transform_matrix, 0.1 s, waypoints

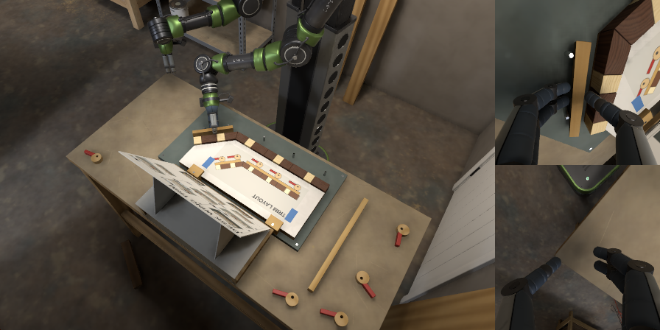R 350 -398 88, 0 0 -100, 56 83 0, 48, tips 0 -33 146, 12 31 146, -12 32 146. L 424 -33 51, 20 26 -94, 54 77 33, 21, tips 0 19 145, 12 -19 146, -12 -19 147. Base. Camera 898 656 1094, -36 -39 -85, -72 69 -1
right matrix: -0.827 0.562 0.002 0.350 0.562 0.827 0.002 -0.398 -0.001 0.002 -1.000 0.088; gripper: 0.048; thumb: 0.000 -0.033 0.146; index: 0.012 0.031 0.146; middle: -0.012 0.032 0.146
left matrix: -0.817 0.540 0.202 0.424 0.576 0.773 0.265 -0.033 -0.013 0.332 -0.943 0.051; gripper: 0.021; thumb: 0.000 0.019 0.145; index: 0.012 -0.019 0.146; middle: -0.012 -0.019 0.147
base: 0.000 0.000 0.000

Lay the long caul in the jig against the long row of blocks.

right matrix: -0.826 0.564 0.006 0.350 0.564 0.826 0.006 -0.399 -0.002 0.008 -1.000 0.088; thumb: 0.000 -0.033 0.145; index: 0.012 0.032 0.146; middle: -0.012 0.031 0.146
left matrix: -0.816 0.482 0.319 0.422 0.577 0.678 0.455 -0.037 0.003 0.555 -0.832 0.058; gripper: 0.028; thumb: 0.000 0.023 0.144; index: 0.012 -0.022 0.146; middle: -0.012 -0.023 0.147
base: 0.000 0.001 -0.001
